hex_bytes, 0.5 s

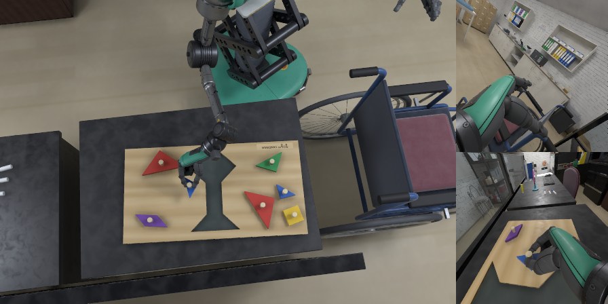R -129 1265 254, -8 71 -70, -99 0 11, 3, tips 15 33 124, 16 58 126, 6 45 64, -10 42 56, -22 42 52. L 591 1063 766, -24 20 -95, -96 9 26, 96, tips 15 12 123, 21 -106 124, 4 -106 125, -13 -107 122, -28 -104 102. Camera 1354, 0 96 28, 100 0 0

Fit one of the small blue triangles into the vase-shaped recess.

6C87D06D14D87FFB57FFF800800800800800800800800800800800800800800800800800801800800800000800800800800800800800800800800800800800800800
